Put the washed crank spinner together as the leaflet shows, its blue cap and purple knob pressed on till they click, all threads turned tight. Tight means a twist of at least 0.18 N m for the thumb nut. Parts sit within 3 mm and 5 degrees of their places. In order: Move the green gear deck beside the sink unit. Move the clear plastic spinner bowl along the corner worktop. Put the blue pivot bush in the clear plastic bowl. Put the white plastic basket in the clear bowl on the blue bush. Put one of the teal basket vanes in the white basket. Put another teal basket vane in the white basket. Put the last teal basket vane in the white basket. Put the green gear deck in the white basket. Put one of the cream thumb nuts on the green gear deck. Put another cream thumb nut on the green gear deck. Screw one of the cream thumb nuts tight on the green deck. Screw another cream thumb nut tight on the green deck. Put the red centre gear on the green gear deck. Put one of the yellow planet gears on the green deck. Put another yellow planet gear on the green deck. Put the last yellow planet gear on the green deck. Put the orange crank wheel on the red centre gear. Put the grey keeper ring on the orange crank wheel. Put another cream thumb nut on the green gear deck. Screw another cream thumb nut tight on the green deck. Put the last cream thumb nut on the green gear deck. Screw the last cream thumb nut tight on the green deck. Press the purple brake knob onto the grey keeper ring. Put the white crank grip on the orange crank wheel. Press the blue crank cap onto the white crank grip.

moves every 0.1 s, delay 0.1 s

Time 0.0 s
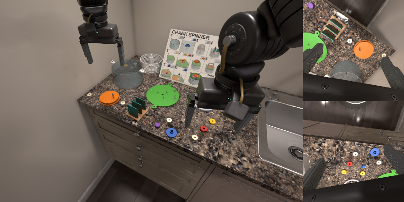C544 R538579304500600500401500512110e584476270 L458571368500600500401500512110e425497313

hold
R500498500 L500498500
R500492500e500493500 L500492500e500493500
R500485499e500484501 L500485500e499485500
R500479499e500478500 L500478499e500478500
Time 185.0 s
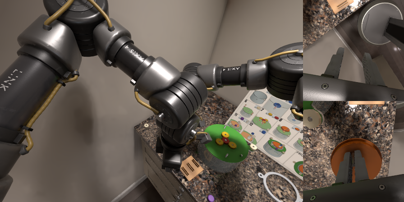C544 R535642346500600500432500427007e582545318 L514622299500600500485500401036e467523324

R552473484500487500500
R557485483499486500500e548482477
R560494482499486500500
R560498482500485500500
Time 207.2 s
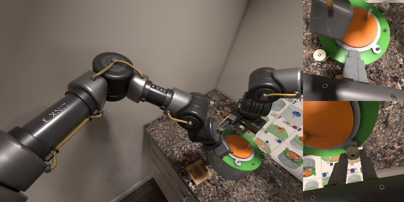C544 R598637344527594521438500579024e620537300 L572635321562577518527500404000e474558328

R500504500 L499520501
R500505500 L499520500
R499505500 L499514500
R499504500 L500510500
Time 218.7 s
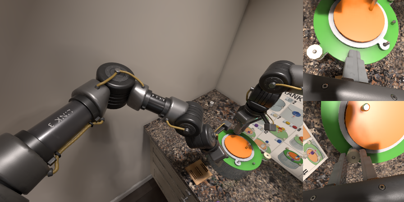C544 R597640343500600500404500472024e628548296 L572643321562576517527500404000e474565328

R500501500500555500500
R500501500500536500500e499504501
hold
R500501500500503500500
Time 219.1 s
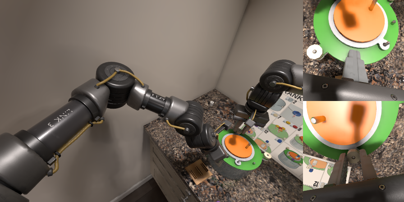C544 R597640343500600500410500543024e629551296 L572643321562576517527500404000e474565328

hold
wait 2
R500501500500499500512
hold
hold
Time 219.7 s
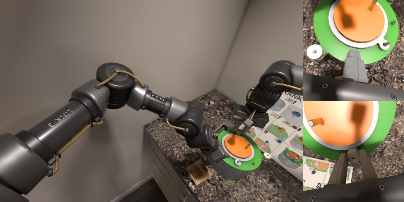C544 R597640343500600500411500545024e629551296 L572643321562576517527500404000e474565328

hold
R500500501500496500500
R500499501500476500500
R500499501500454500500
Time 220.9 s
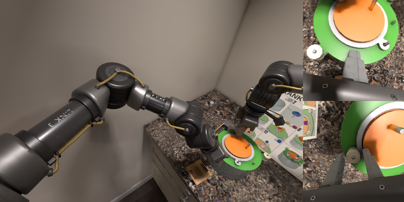C544 R597640343500600500461500408036e626544297 L572643321562576517527500404000e474565328

R500500500500441500500
R500500501500441500500
R500500500500440500500e500501500
R500500500500440500500
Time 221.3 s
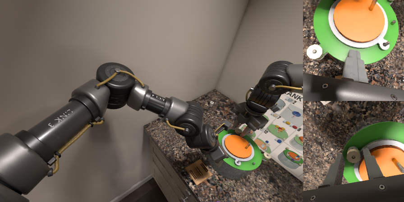C544 R597640343500600500545500411036e625541298 L572643321562576517527500404000e474565328

R501500500500440500500e501500499
R500500501500440500500e500500500
R500500500500441500500
R500500500500441500500e502502499
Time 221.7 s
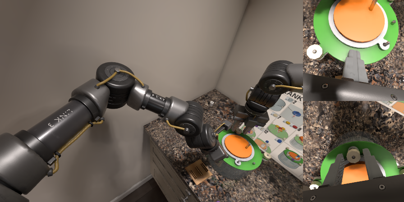C544 R597640343500600500597500478036e625541297 L572643321562576517527500404000e474565328

R500500500500441500500
R501500500500440500500e502503499
R500500501500440500500
R500501500500441500500e500500500
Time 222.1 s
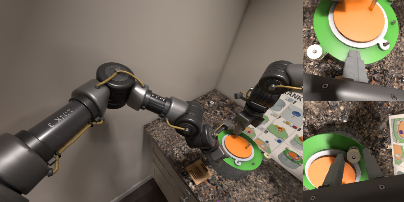C544 R597640343500600500580500560036e625541297 L572643321562576517527500404000e474565328

R499500501500441500500
R500500500500441500500e500500500
R500499500500441500500e502503499
R501500500500444500464
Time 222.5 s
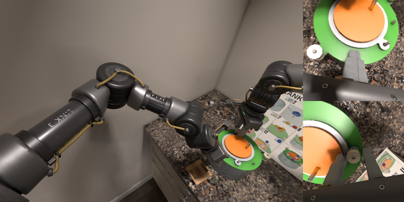C544 R597640343500600500506500600036e625541298 L572643321562576517527500404000e474565328

R501500500500465500500
R500500500499486500500
hold
hold
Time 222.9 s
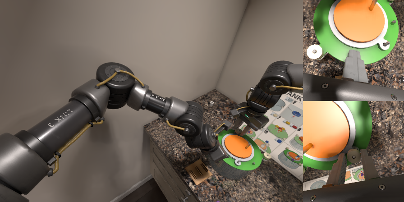C544 R597640343500600500455500589025e625541297 L572643321562576517527500404000e474565328

hold
R500500500500504500500
R500500500500524500500
R500500500500547500500
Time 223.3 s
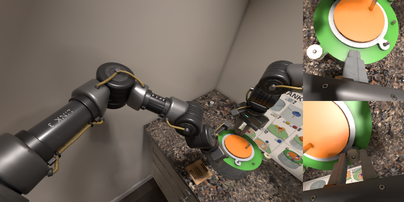C544 R597640343500600500456500590024e625541297 L572643321562576517527500404000e474565328

R500500500500557500500
R500500500500559500500
R500500500500559500500e504507498
R500500500500560500500
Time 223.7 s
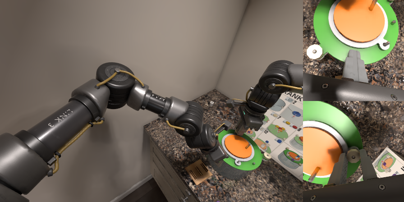C544 R597640343500600500529500596024e627545297 L572643321562576517527500404000e474565327

R500500500500560500500
R500500500500559500500
R500501500500559500500e500501500
R500501500500559500500
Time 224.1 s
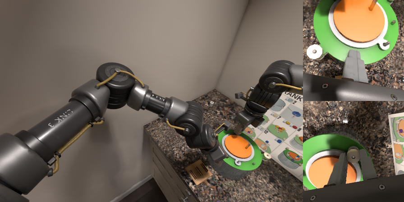C544 R597640343500600500592500539024e628549296 L572643321562576517527500404000e474565327

R500501500500560500500e500501500
R500501500500560500500e500499500
R500501500500559500500
R500501500500560500500e500500500
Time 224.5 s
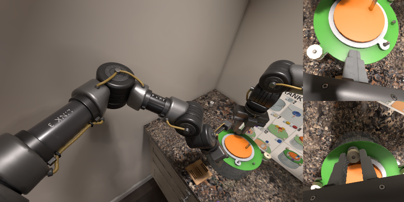C544 R597640343500600500589500455024e628548296 L572643321562576517527500404000e474565328

R500501500500560500500e498497501
R500501500500560500500
R500501500500560500500e500500500
R500501500500559500500
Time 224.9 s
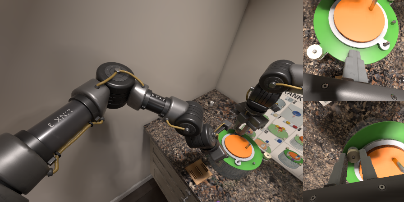C544 R598640343500600500523500403024e628548296 L572643321562576517527500404000e474565328

R500501500500559500500e500500500
R500501500500560500500e500500500
R500501500500560500500e500500500
R500501500500560500500e500498500
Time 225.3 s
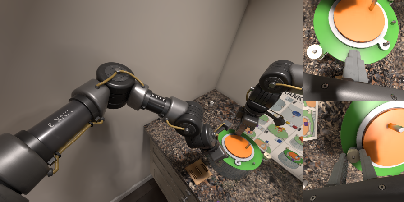C544 R597640343500600500441500420024e628548296 L572643321562576517527500404000e474565328

R500501500500560500500
R500501500500559500500e502505499
R500501500500560500500e500501500
R500501500500556500500e500500500
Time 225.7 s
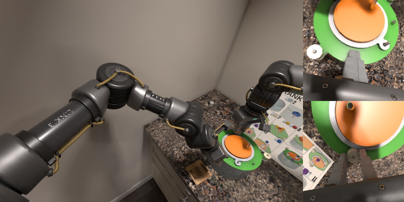C544 R597640343500600500400500493024e628549296 L572644321562576517527500404000e474565327

R500501500500536500500
hold
R500501500500502500500
hold
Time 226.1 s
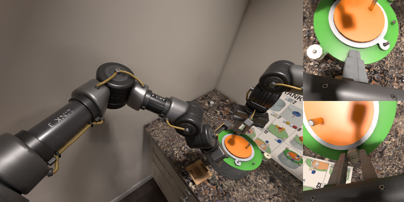C544 R597640343500600500411500546024e628549296 L572643321562576517527500404000e474565328

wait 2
R500501500500500500512
hold
R500501500500499500500
hold
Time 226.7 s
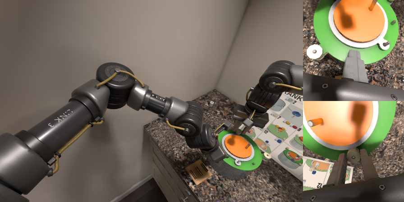C544 R597641343500600500411500546034e629549296 L572643321562576517527500404000e474565328

R500500501500495500500
R500499501500476500500
R500499501500454500500e496490502
R500500500500442500500
